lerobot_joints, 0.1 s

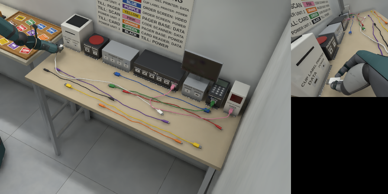R joints -47 68 75 -19 76, 554 591 900, -4 82 -57, 98 -8 -18, 2, tips 15 36 125, 16 59 126, 7 45 63. Torso joints 711. Base. Camera 1564 -473 2039, -26 62 -74, 89 44 6
{"j1.pos": -47.4, "j2.pos": 68.0, "j3.pos": 74.9, "j4.pos": -18.7, "j5.pos": 76.0, "grip.pos": 2, "thumb_x.pos": 14.7, "thumb_y.pos": 35.6, "thumb_z.pos": 124.6, "index_x.pos": 15.8, "index_y.pos": 59.3, "index_z.pos": 125.6, "middle_x.pos": 6.9, "middle_y.pos": 44.8, "middle_z.pos": 62.7, "t1.pos": 711.5, "forward.pos": 0.0, "left.pos": 0.0, "turn_left.pos": 0.0}

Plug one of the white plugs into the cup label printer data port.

{"j1.pos": -48.0, "j2.pos": 72.3, "j3.pos": 71.1, "j4.pos": -25.1, "j5.pos": 75.5, "grip.pos": 0, "thumb_x.pos": 16.2, "thumb_y.pos": 47.9, "thumb_z.pos": 121.0, "index_x.pos": 17.6, "index_y.pos": 48.2, "index_z.pos": 122.1, "middle_x.pos": 6.8, "middle_y.pos": 44.8, "middle_z.pos": 62.9, "t1.pos": 711.6, "forward.pos": 0.0, "left.pos": 0.0, "turn_left.pos": 0.0}
